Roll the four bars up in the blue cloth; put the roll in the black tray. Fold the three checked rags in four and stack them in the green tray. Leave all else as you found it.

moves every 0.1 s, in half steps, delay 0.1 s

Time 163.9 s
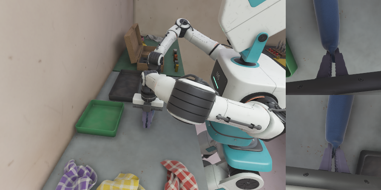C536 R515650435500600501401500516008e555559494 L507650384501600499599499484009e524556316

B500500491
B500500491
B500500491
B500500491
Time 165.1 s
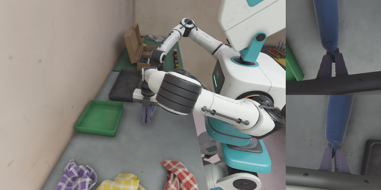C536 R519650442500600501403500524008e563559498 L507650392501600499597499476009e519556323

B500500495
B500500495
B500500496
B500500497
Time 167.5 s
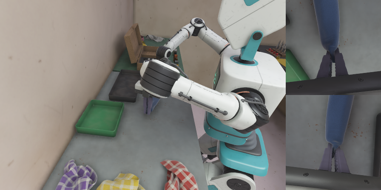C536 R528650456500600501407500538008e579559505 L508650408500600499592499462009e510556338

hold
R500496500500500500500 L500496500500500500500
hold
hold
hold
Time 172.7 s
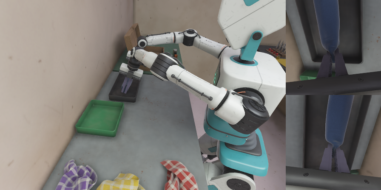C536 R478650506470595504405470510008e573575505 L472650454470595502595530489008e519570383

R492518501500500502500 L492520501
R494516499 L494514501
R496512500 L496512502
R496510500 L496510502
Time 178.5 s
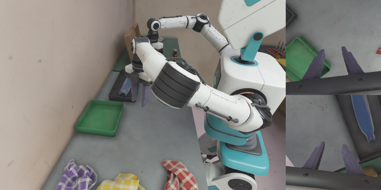C536 R512622484500600500421500562050e583554508 L497622393500600500579500438049e517551320

L500500498 B500500563
B500500557
B500500546
B500500530
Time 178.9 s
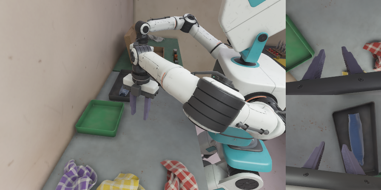C536 R497622463500600501411500546050e562554500 L498622370500600500589500454049e532550303

hold
R502500504 L500500504
hold
hold
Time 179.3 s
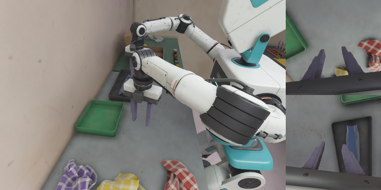C536 R493622457500600501409500542050e556554497 L499622364500600500591500458049e537550299

hold
R500500500 L504504496500498500500
L511508491500498500496
L518516484500494500500
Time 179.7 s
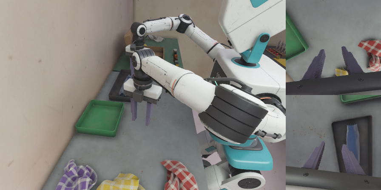C536 R493622458500600500409500542050e557554497 L500623365500600500591500459049e537550299

L525522477500492500493
L533528472500490500500
L540534468500488500493
L542538462500488500500
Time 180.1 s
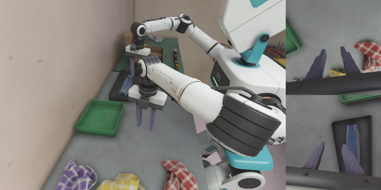C536 R493622458500600500409500542050e557554497 L505627360500600500593500464042e539551293

L545538461500488498500
L547540461500486498500
L547540461500486500495e531512459
L544538463500486500500e530514463
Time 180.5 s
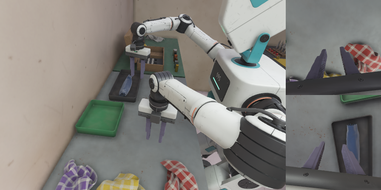C536 R493622458500600500409500542050e557554497 L515636352500600500596500473039e545555284

L540534464500488500497
L534530470498490498500
L529524475498492498497
L522518482500494500500
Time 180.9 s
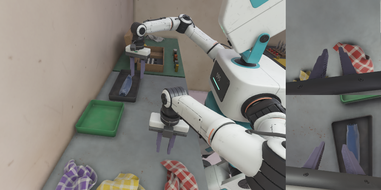C536 R493622458500600500409500542050e557554497 L523643345500600501598501481031e551559276

L513512487500496500500
Le501514492
L502502498
hold
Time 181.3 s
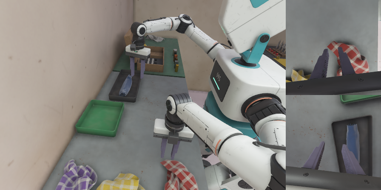C536 R493622458500600500409500542050e557554497 L527646341500600500599500485028e553562272

hold
L500506500
L498516500
L498526502
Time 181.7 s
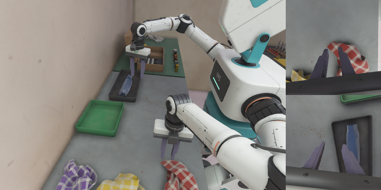C536 R493622458500600500409500542050e557554497 L527647341500600500599500485028e553563272

L496534502
L496538500
L496538502
L498532502e490520501
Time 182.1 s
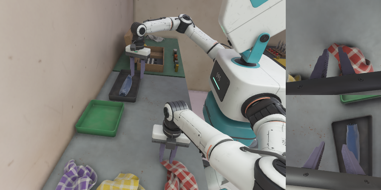C536 R493622458500600500409500542050e557554497 L526655341500600500599500485028e550566273

L498524502e492522499
L500516500e496520496
L500510500e498514496
L500506500e500508496
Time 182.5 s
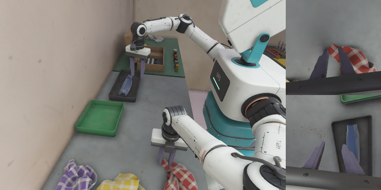C536 R493622458500600500409500542050e557554497 L526659342500600500599500485028e548570273

hold
hold
hold
L500506500500500502494
L498506500
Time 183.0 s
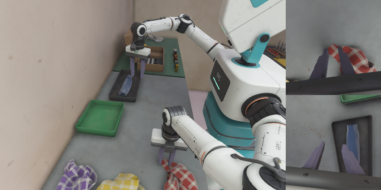C536 R493622458500600500409500542050e557554497 L526659342500600500599500485028e548571273

hold
hold
hold
hold
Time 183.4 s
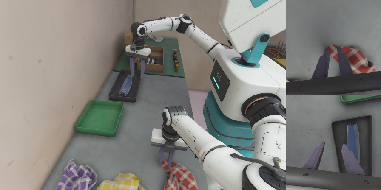C536 R493622458500600500409500542050e557554497 L526659342500600500599500485022e548570273

L498506500500500500495
L496506500
L492506499502500502495
L492506499
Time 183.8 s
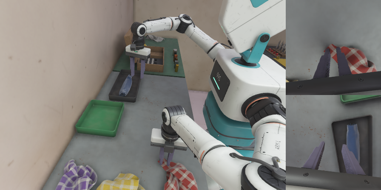C536 R493622458500600500409500542050e557554497 L525659342501600500599499485014e548570274

L490506499500500502486
L488506501
L490506501
hold
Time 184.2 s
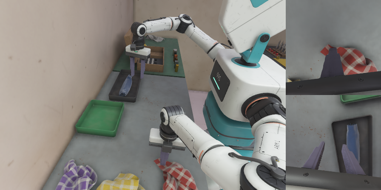C536 R493622458500600500409500542050e557554497 L524659342500600500599500485000e548570274

hold
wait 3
L498494498500500500510
L498482498500500500512
L500474500
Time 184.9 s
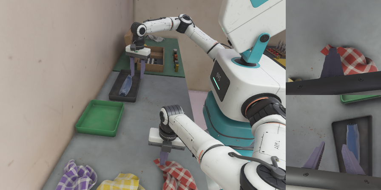C536 R493622458500600500409500542050e557554497 L523658342500600500599500485000e548570274

L500472502500500500508
L500482500500502500500
L498492500500504500500
L500498500500508500500
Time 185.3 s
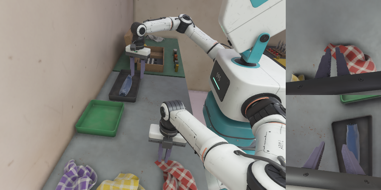C536 R493622458500600500409500542050e557554497 L523654342500600500599500484013e549569273

L500498500500512500503
L500500500500516500500
L498500500500520500500
L498500500500522500500
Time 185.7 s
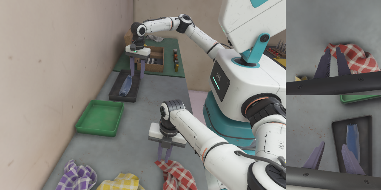C536 R493622458500600500409500542050e557554497 L523653342500600500597500474016e549569273

L498498502500524500500
L498498502500528500500
L498500500500532500504e500496502
L498500500500534500500
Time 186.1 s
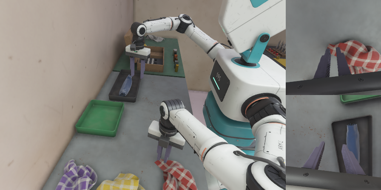C536 R493622458500600500409500542050e557554497 L523653342500600500590500456017e549569273

L498498500500534500505
L498498500500534500500
L498500500500536500500
L498500500500538500500
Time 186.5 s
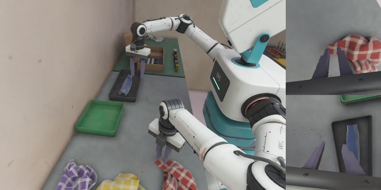C536 R493622458500600500409500542050e557554497 L522653342500600500575500434022e549569273

L498500500500538500503
L498500502500538500500e498496504
L498500502500538500500
L498498500500538500500
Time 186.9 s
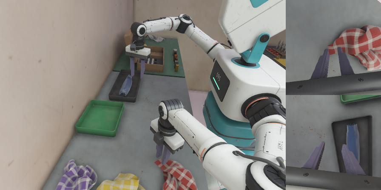C536 R493622458500600500409500542050e557554497 L522653342500600500553500415025e548569273

L498500500500538500503
L498500500500536500500
L498500502500534500500
L498500502500534500500
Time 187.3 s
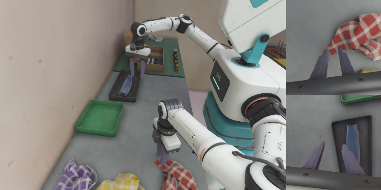C536 R493622458500600500409500542050e557554497 L521652342500600500527500404028e548570273

L498500500500532500500
L498500500500528500500e500494502
L498500500500526500504
L498500500500524500500
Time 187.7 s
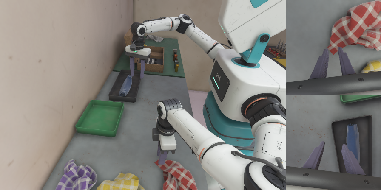C536 R493622458500600500409500542050e557554497 L521653342500600500504500400028e548570274

L498500500500522500505
L498500500500518500500
L500500500500512500500
L500500500500508500500
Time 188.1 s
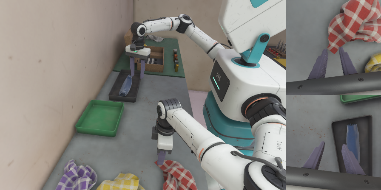C536 R493622458500600500409500542050e557554497 L520652342500600500489500401033e548570274

L500500500500506500500
hold
hold
L500504502500500500503
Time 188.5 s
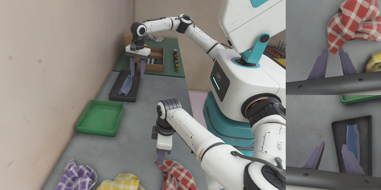C536 R493622458500600500409500542050e557554497 L520652342500600500486500401033e548570274

L500512502
L498520502
L498524502
L498524502
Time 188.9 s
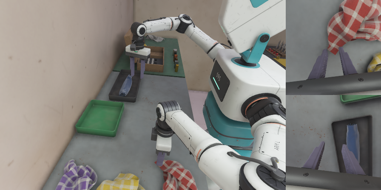C536 R493622458500600500409500542050e557554497 L520656343500600500486500401035e547571274

L500520502
L500516500
L500510500
L500504500
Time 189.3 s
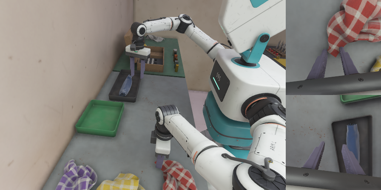C536 R493622458500600500409500542050e557554497 L520660343500600500486500401035e546573275

L500504500
hold
hold
L500504500500500500494
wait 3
